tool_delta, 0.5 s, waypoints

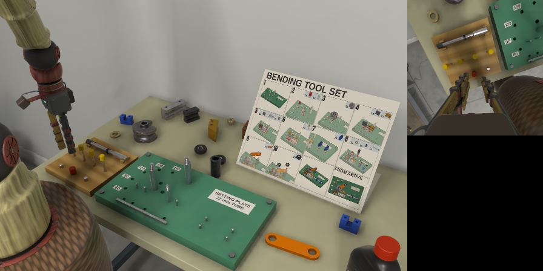R -413 623 911, 1 100 -1, 63 -1 -77, 31. Base. Camera 754, -2 55 83, 100 3 0

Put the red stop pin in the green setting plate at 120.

R494497566501499500500 B500500500
